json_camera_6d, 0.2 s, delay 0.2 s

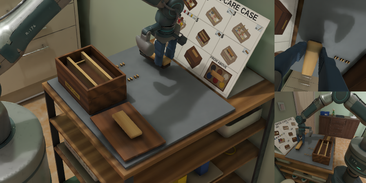R 80 -110 1649, -9 70 71, -74 43 -52, 40. Base. Camera 1035, 0 -77 -64
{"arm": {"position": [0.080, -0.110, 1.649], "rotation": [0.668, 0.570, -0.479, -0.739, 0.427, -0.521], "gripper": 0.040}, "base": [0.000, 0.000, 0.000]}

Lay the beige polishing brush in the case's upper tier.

{"arm": {"position": [0.021, -0.164, 1.556], "rotation": [0.641, 0.563, -0.522, -0.765, 0.410, -0.497], "gripper": 0.030}, "base": [0.000, 0.000, 0.000]}
